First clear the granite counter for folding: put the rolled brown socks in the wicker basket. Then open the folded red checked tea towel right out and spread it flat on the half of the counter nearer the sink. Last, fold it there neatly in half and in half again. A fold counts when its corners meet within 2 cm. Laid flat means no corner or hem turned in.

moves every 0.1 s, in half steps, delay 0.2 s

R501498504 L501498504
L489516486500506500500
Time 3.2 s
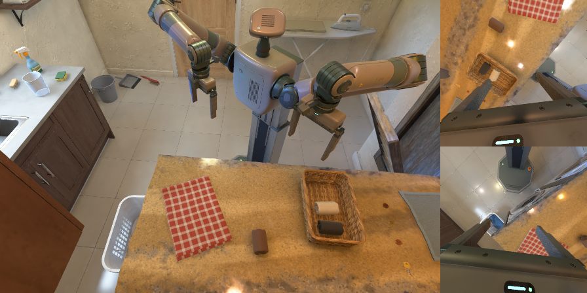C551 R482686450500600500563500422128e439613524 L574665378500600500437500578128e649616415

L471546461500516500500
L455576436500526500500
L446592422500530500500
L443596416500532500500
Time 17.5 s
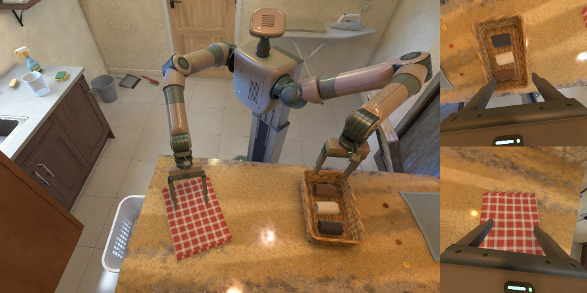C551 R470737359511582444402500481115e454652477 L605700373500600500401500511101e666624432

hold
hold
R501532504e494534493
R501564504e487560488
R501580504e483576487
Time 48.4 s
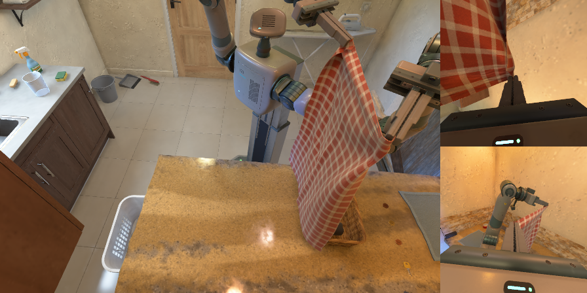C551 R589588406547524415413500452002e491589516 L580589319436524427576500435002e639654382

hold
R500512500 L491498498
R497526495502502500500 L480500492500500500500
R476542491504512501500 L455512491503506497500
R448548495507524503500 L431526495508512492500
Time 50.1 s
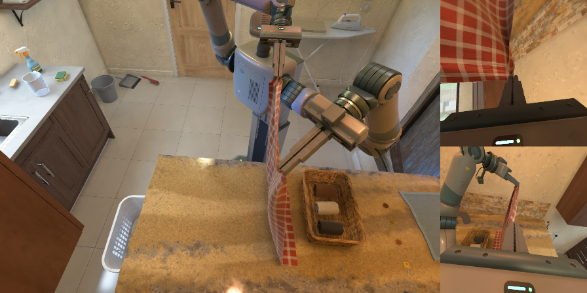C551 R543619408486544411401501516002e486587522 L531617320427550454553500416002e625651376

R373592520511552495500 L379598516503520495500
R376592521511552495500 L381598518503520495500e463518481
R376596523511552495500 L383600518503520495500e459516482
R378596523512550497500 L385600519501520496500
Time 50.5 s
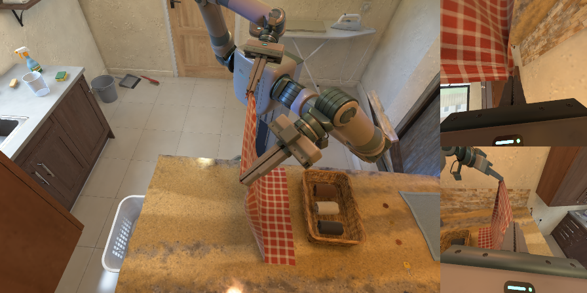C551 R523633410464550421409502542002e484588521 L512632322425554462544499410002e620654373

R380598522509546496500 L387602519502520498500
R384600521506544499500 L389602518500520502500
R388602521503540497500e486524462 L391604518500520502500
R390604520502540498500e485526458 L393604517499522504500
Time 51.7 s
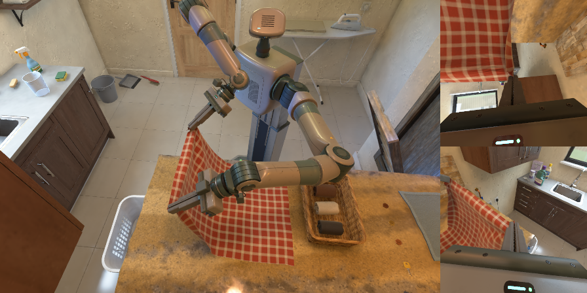C551 R468684417427559466458500591002e476601503 L458684329416554490511500401002e594668364

R414618517499530506500e450596431 L414618517499514506500e421562497
R418620516499528506500e421624431 L418622516499512506500
R418624516497526507500e418634436 L419624516499512506500
R419626514498526509500e420642442 L419624516499512506500
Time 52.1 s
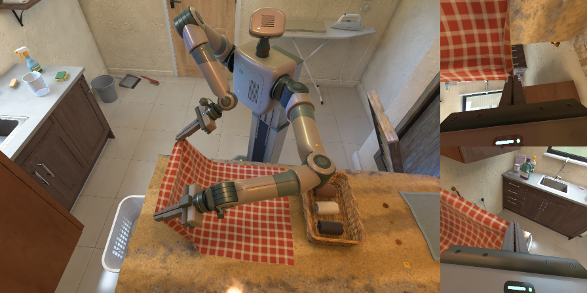C551 R453703419421557480475499597002e471612493 L444703331414552498502500400002e582677363

R421626515498526509500e439636446 L421624515499512506500
R425622514498526509500e445640453 L425622514499512506500
R434612515498522509500e450632466 L433612513499510506500
R439600513499518506500 L441598513499506506500
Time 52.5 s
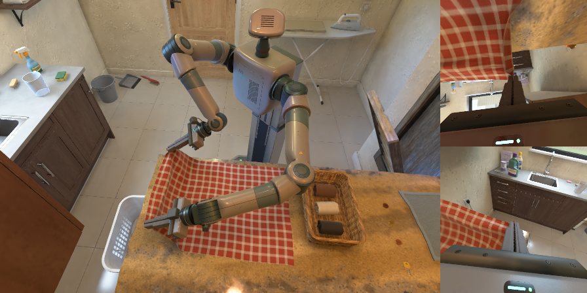C551 R439723421416554491489499599002e457633484 L430724332413549504495500400002e570689364

R447584512499514506500 L449584511499504506500
R453572510499510504500 L455572510500502508500
R461566509499508504500e474582493 L459566511502502508500
R463562508499506504500e471582498 L463562510502502508500
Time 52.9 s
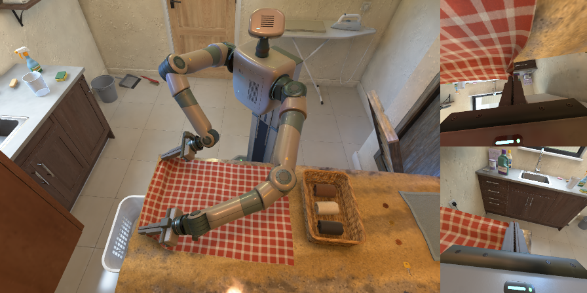C551 R429740422414551500500500600002e451652479 L421740334411546508491500400002e558702368

R473546506e477568499 L473544508
hold
hold
hold
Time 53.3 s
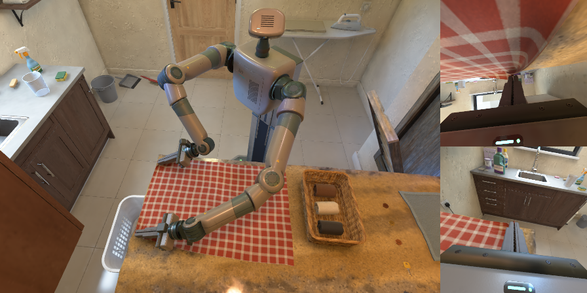C551 R424749423413549503503500600002e447664478 L415750334410542509490500401002e549711373

hold
hold
hold
hold
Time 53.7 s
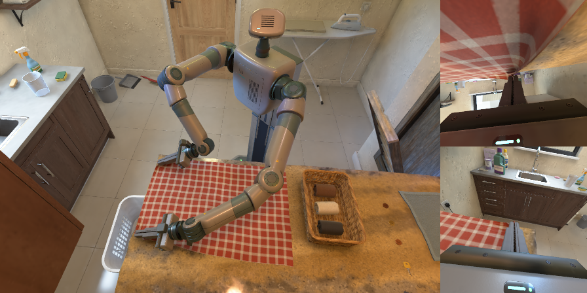C551 R424750423413549502503500600002e446665478 L415750334410542509490500400002e548712373

R497500503 L499494506
L499494506
hold
hold
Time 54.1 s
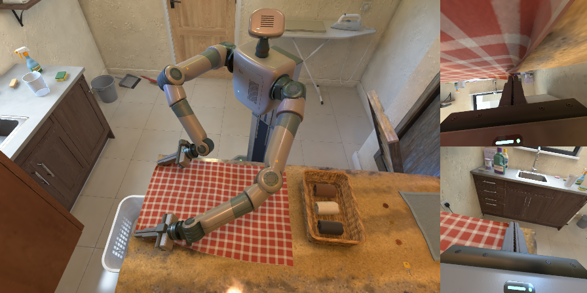C551 R423750423413549503503500600002e446665478 L414750334410542509490500400002e548712374

hold
hold
hold
hold
hold
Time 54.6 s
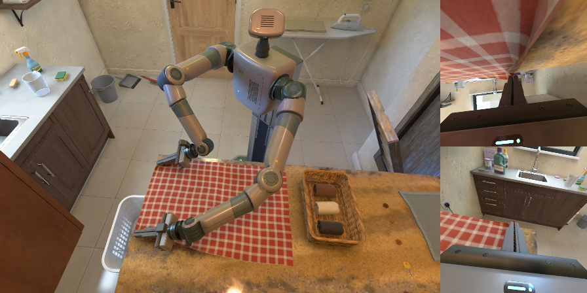C551 R423750422413549502503500600002e446665479 L414750334410542509490500400002e548712374

R501502516500500500523 L500500492500496500523
R503506530500500500532 L499504478500492500532
R504508548 L498506462500484500500
R505508560 L499506449500478500500
R506508566 L500504443498474500500
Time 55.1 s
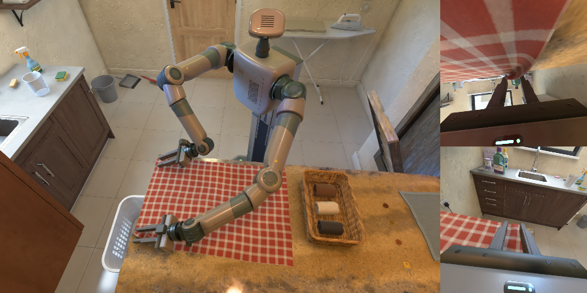C551 R424751426413549502503500600034e445665480 L414751331409542506494501400034e546712374

R506504566 L501502440498470500500
R507492562 L500488445498470500500
R508472554500502500503 L502470452500472498503
R514438536501500496500 L509432467501478496500
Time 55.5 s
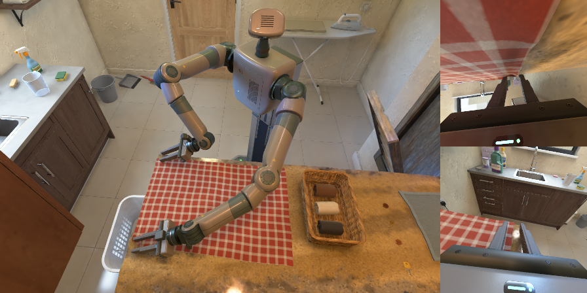C551 R424752435413549502502500600034e441664482 L413752323409542494507500400034e545712375

R524408517502494489508e491422535 L522402487502482489508
R543398493502488481500e494410538 L544392507504484481500
R562402474502480471509 L565400525506484472509
R577412459502476465500 L584412537509484465500
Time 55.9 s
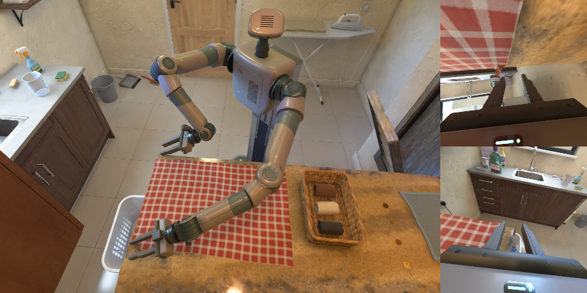C551 R427743439414552501501500600045e439657487 L415742317412545483519500402045e547703372

R580418454502474461500 L591420539510484461500
R563438462501480469500 L572440531509488467500
R536462478
R515484493500494492500 L519488510504496489500
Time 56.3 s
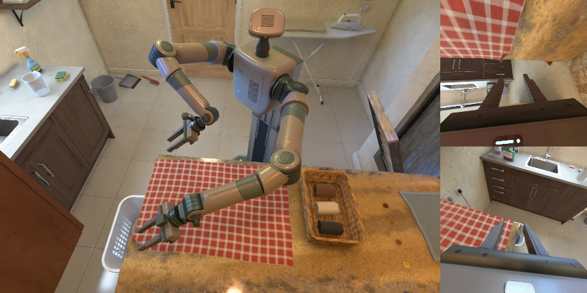C551 R440727432428568490487500599054e438642495 L428726322425562478528500404054e559672367

hold
R500498502
hold
hold
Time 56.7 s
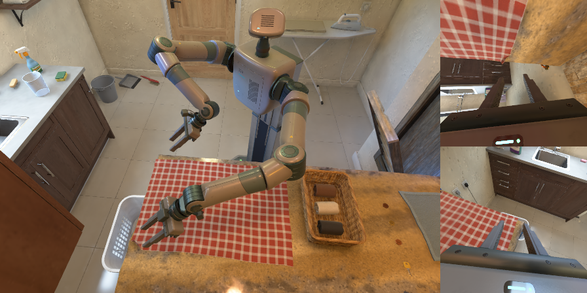C551 R441725430430571489484500599054e437641496 L431725322428566478530500404054e559670367

hold
R503498505 L503498505
L503498505
hold
hold
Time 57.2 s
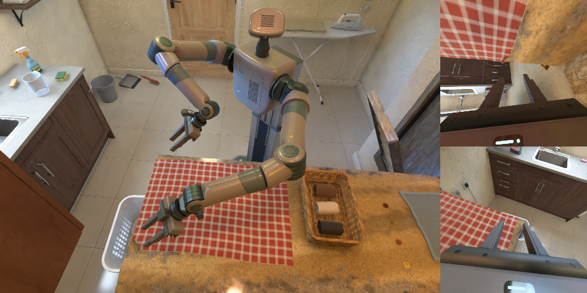C551 R442725431430571489484500599054e437641496 L431725323428566478530500404054e559670367

L488522519500488500477
L472550533498476500500e456500512
L459576546498466500460e442522515
L452584550498462502478e432552515
